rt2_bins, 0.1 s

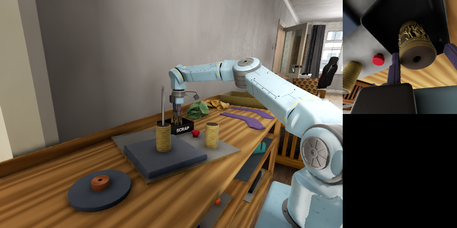R 661 -276 111, -1 0 -100, 77 -63 -1, 72. Camera 127 489 361, 58 -77 -26, -80 -60 0

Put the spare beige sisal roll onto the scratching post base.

0 127 129 133 128 128 126 2
